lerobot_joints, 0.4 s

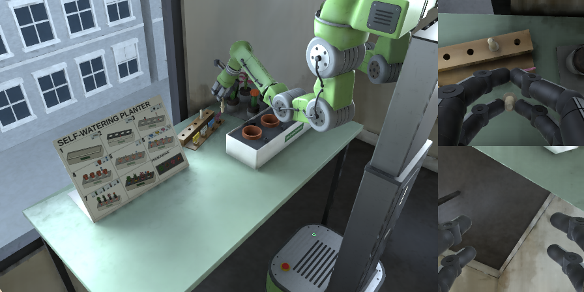R joints 35 -14 83 44 117 150 52, 427 -445 1000, -1 -1 -100, 87 50 -1, 77, tips 18 -46 147, 18 47 147, -18 47 147, -18 -47 147. L joints -16 -8 65 54 140 105 -108, 607 76 972, 43 0 -90, 0 -100 0, 0, tips 18 5 146, 18 -8 146, -18 -13 146, -18 11 147. Torso joints 766. Base. Camera -309 1069 1744, 54 -58 -61, -73 -68 0
{"right_j1.pos": 35.2, "right_j2.pos": -13.7, "right_j3.pos": 83.2, "right_j4.pos": 44.0, "right_j5.pos": 117.3, "right_j6.pos": 150.3, "right_j7.pos": 52.5, "right_grip.pos": 61, "right_thumb_x.pos": 18.2, "right_thumb_y.pos": -46.4, "right_thumb_z.pos": 146.6, "right_index_x.pos": 18.4, "right_index_y.pos": 47.1, "right_index_z.pos": 147.1, "right_middle_x.pos": -18.4, "right_middle_y.pos": 46.7, "right_middle_z.pos": 146.6, "right_ring_x.pos": -18.4, "right_ring_y.pos": -46.6, "right_ring_z.pos": 146.5, "left_j1.pos": -16.2, "left_j2.pos": -8.1, "left_j3.pos": 64.8, "left_j4.pos": 54.5, "left_j5.pos": 140.2, "left_j6.pos": 104.6, "left_j7.pos": -107.8, "left_grip.pos": 0, "left_thumb_x.pos": 18.5, "left_thumb_y.pos": 4.8, "left_thumb_z.pos": 146.3, "left_index_x.pos": 18.4, "left_index_y.pos": -7.9, "left_index_z.pos": 146.1, "left_middle_x.pos": -18.4, "left_middle_y.pos": -12.9, "left_middle_z.pos": 146.4, "left_ring_x.pos": -18.4, "left_ring_y.pos": 11.3, "left_ring_z.pos": 146.5, "t1.pos": 765.5, "forward.pos": 0.0, "left.pos": 0.0, "turn_left.pos": 0.0}

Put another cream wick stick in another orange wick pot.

{"right_j1.pos": 35.1, "right_j2.pos": -13.7, "right_j3.pos": 83.2, "right_j4.pos": 44.1, "right_j5.pos": 117.3, "right_j6.pos": 150.3, "right_j7.pos": 52.5, "right_grip.pos": 61, "right_thumb_x.pos": 18.0, "right_thumb_y.pos": -46.6, "right_thumb_z.pos": 146.6, "right_index_x.pos": 18.4, "right_index_y.pos": 46.7, "right_index_z.pos": 147.1, "right_middle_x.pos": -18.4, "right_middle_y.pos": 47.2, "right_middle_z.pos": 146.5, "right_ring_x.pos": -18.4, "right_ring_y.pos": -46.3, "right_ring_z.pos": 146.5, "left_j1.pos": -28.8, "left_j2.pos": -17.3, "left_j3.pos": 71.7, "left_j4.pos": 61.0, "left_j5.pos": 130.8, "left_j6.pos": 113.7, "left_j7.pos": -101.5, "left_grip.pos": 0, "left_thumb_x.pos": 18.5, "left_thumb_y.pos": 2.7, "left_thumb_z.pos": 145.2, "left_index_x.pos": 18.4, "left_index_y.pos": -3.9, "left_index_z.pos": 145.0, "left_middle_x.pos": -18.4, "left_middle_y.pos": -8.0, "left_middle_z.pos": 144.5, "left_ring_x.pos": -18.4, "left_ring_y.pos": 6.3, "left_ring_z.pos": 144.6, "t1.pos": 765.6, "forward.pos": 0.1, "left.pos": 0.0, "turn_left.pos": 0.0}
